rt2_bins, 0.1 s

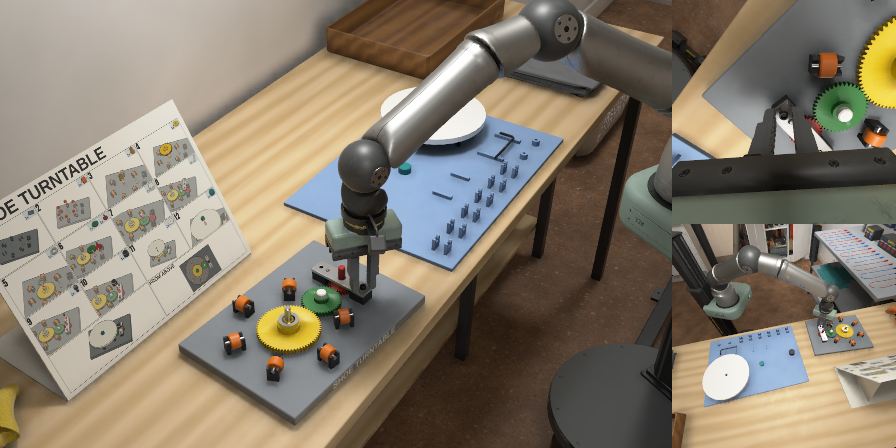R 690 -92 58, 0 0 -100, 97 -23 0, 17. Base. Camera 1254 827 1003, -39 -69 -61, -87 50 -1

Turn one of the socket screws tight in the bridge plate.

0 128 128 128 128 128 174 214 128 128 128
